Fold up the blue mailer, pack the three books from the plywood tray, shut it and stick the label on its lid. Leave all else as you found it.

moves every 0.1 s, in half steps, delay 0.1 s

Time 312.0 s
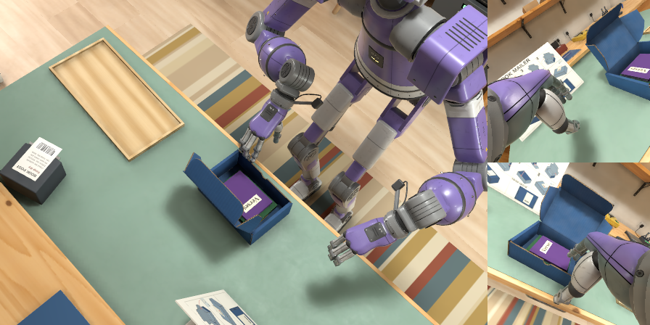C560 R533830449500599485428490432077t515501625i521594628m504593625r487594622e536814542 L578818373477597499590522537044t515483624i521424625m504423625r487423621e666807421

R392488522490490498500t500511500i500495499m500488500r500488500 L386506495514500510500t500499500i500502500e402512474
R392488522490490498500t500511500i500491499m500488500r500488500 L386506495514500510500t500493499i500505499e404506478
R390486518490488498500t500508500i500490500m500495500r500495500 L386506495514502510500t499503501i500499501e402502484
R398486498490486496500t500502500i500490500m500496500r500496500 L388508494514500510500
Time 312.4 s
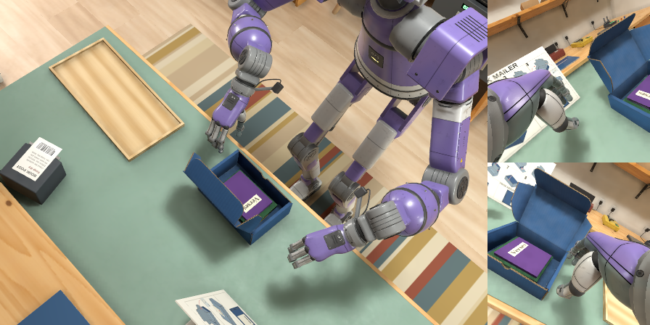C560 R510828454503598479433486427053t515514625i521587626m504578625r487579622e523802556 L554819372471595510589523539037t515478624i521427625m504425625r487425621e645809415

R402484474488486496500t500502500i500495500 L392506494512500510500
R410482452486484496500i500495500 L432504496508500506500t500502500
R414480436484482496500t500503500i500498500m500499500 L474502498
R418480430484482496500t501512498i500493499m500497499
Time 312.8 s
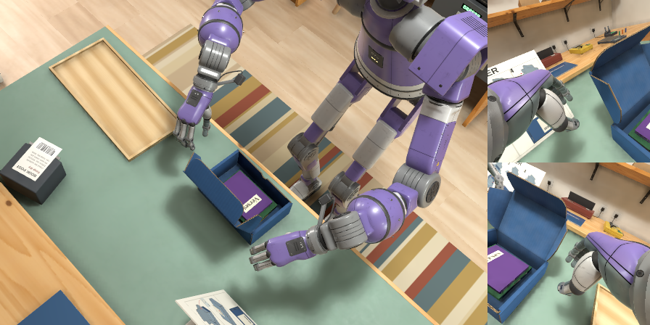C560 R490824450509596472441482421043t515518625i521578626m504574625r487576622e515794556 L534821372466592518588524541039t515480625i521426626m504425625r487425621e627808412

R426484434486484498500t500502500i500498500m500499500 L500500500
R454490458492490500500t500498500m500501500
R484498482496496500500
hold
